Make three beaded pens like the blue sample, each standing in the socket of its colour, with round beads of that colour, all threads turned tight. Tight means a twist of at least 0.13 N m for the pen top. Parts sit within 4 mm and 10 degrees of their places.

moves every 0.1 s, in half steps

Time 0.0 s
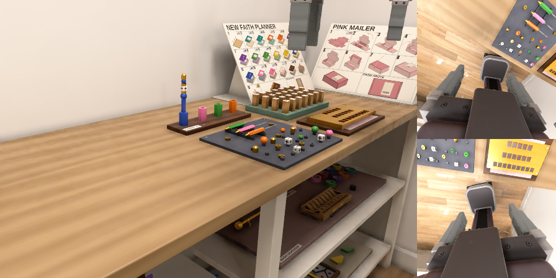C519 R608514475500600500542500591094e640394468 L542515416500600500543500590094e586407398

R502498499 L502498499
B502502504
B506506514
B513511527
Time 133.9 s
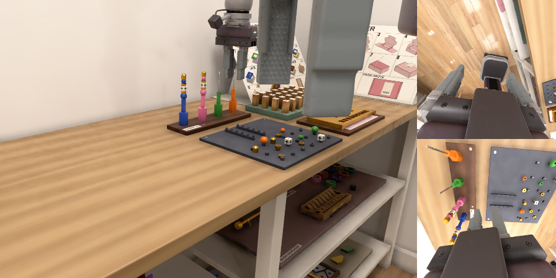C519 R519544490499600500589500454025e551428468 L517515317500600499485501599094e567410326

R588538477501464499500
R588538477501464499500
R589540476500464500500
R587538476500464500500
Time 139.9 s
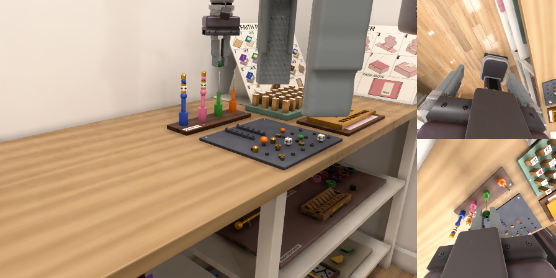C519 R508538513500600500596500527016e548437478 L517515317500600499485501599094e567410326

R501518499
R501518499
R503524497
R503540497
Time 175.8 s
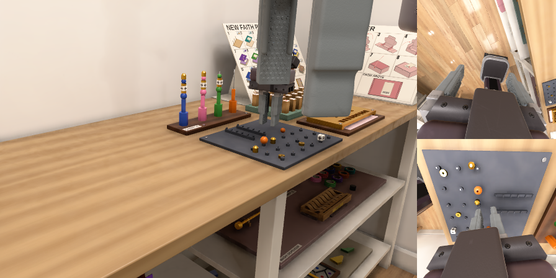C519 R538566464500600500414500551019e542438463 L517515317500600499485501599094e568412327

R518514462500478500500
R513508474500484500500
R506504487
hold
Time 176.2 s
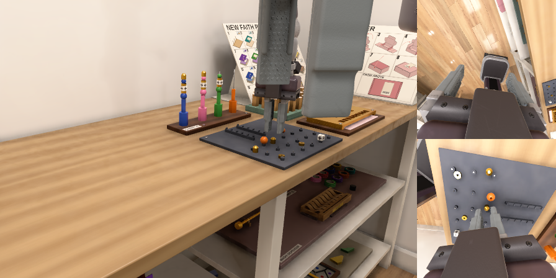C519 R540569460500600500409500542019e540441460 L517515317500600499485501599094e568412327

hold
hold
hold
R503508500
R503520500
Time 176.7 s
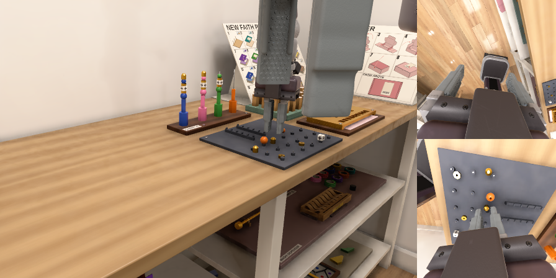C519 R540569460500600500409500542019e540442460 L517515317500600499485501599094e568412327

R501526499
R500522500
hold
R501502499
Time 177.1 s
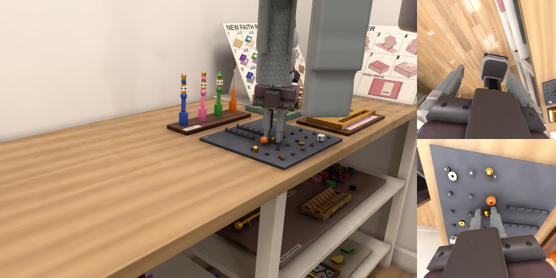C519 R540574460500600500409500542019e539446461 L517515317500600499485501599094e568412327

hold
hold
R503498500499498501489
hold
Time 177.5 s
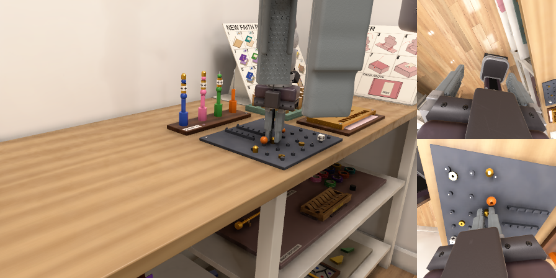C519 R540574460500600500409500542012e539447461 L517515317500600499485501599094e568412327

R503498500500500500500
hold
R501498499500500500496
hold
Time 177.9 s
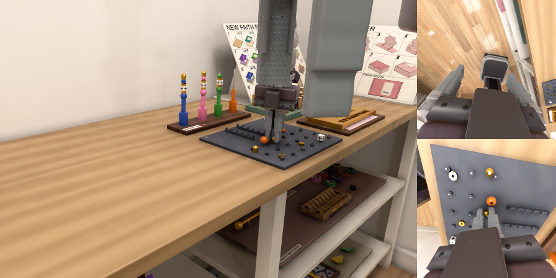C519 R540574460500600500409500542012e539447461 L517515317500600499485501599094e568412326

hold
R503480500
R501462501
R496450510500494500500
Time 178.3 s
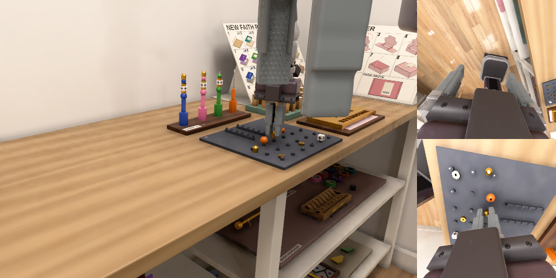C519 R540569460500600500409500541012e540443461 L517515317500600499485501599094e568412327

R491442522500488500500
R483448536500478500500
R477460546501468499500
R473464554500464500500
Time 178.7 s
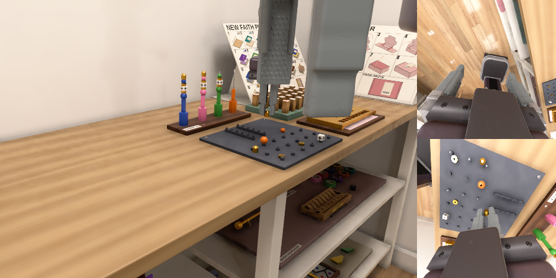C519 R536559469500600500403500523012e544433463 L517515317500600499485501599094e568412326

R472464555500464500500
R472466555500466500500
R473466557500464500500
R473464557500464500500
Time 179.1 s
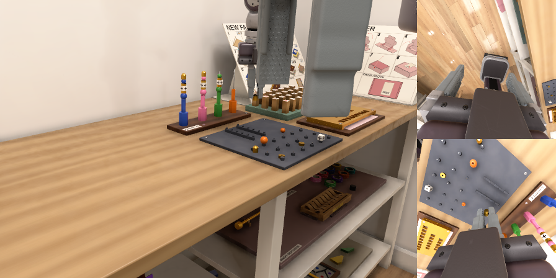C519 R529552481500600500400500496012e547428469 L517515317500600499485501599094e568412326

R473464554500464500500
R473466554501464501500
R473466557501464501500
R473466557500464500500
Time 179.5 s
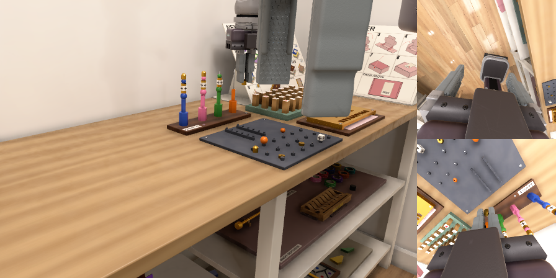C519 R523544494500600500405500469012e549425472 L517515317500600499485501599094e568412326

R473466554500466500500
R470466554500466500500
R469470553500466500500
R463472556501476501500
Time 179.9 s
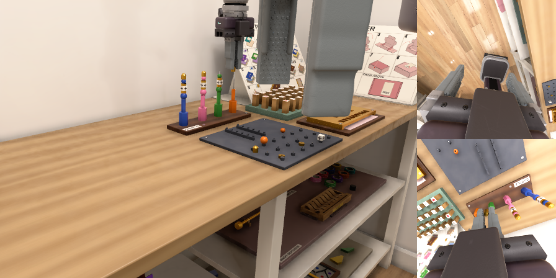C519 R516538506501600499416500447012e550427476 L517515317500600499485501599094e568412326

R457476556501488501500
R463482544
R473488527
R486492512501500501500
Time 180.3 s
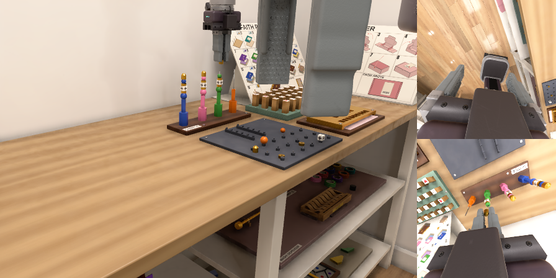C519 R508535514501600500417500444012e548432478 L517515317500600499485501599094e568412326

hold
hold
hold
R503510497
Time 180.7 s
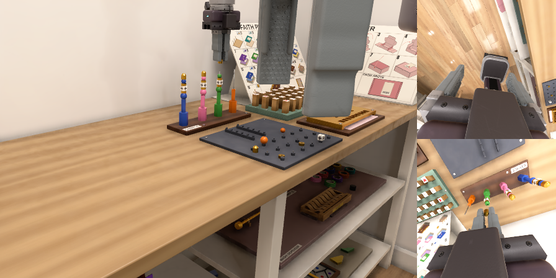C519 R508535514500600500417500444012e548432479 L517515317500600499485501599094e568412326

R503520494
R503520494
R501516496
R501512496
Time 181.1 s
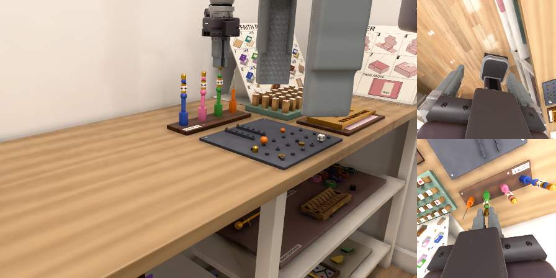C519 R508540513500600500417500444012e547435479 L517515317500600499485501599094e568412326

R503510497
R501508499
R501508501
hold
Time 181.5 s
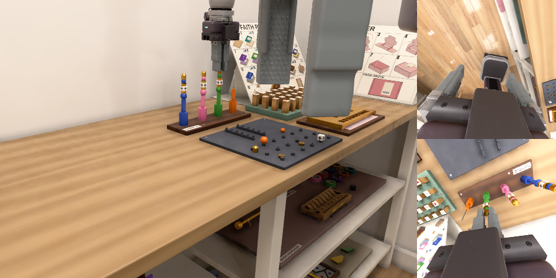C519 R508542514500600500417500444012e547437479 L517515317500600499485501599094e568412326

hold
hold
R503500497500546500500
R503500497500592500500
R501500499500610500500
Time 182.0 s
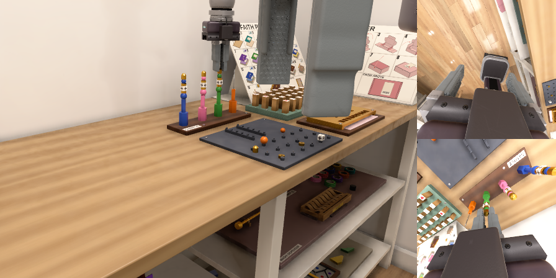C519 R508542514500600500407500464012e547437479 L517515317500600499485501599094e568412326

R501500499500610500500
R503500497500610500500
R503500497500610500500
R501500499500612500500
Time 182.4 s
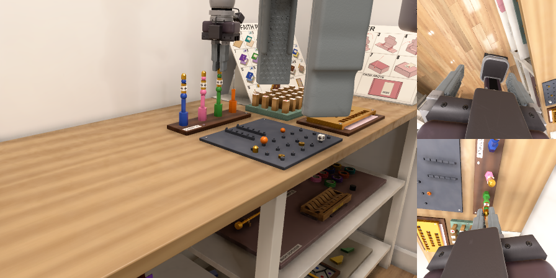C519 R508542514500600500415500553012e547437479 L517515317500600499485501599094e568412326

R501500499500612500500
R503500497500612500500
R503498497500612500500
R503498500500612500500
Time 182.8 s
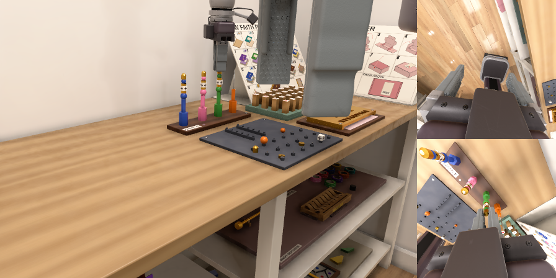C519 R508542514500600500472500596012e547437479 L517515317500600499485501599094e568412326

R503500500500610500500
R503500497500610500500
R503498497500610500500
R501498499500610500500
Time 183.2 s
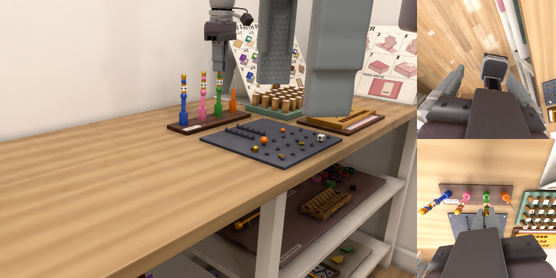C519 R508542514500600500561500579012e547437479 L517515317500600499485501599094e568412326

R501498499500610500500
R501498499500610500500
R504498498500610500500
R504498498500610500500
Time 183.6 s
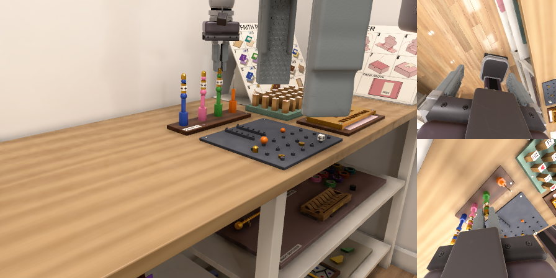C519 R508542514500600500600500509012e547438479 L517515317500600499485501599094e568412326

R503498497500610500500
R501498499500610500500
R501498499500610500500
R503498497500608500500
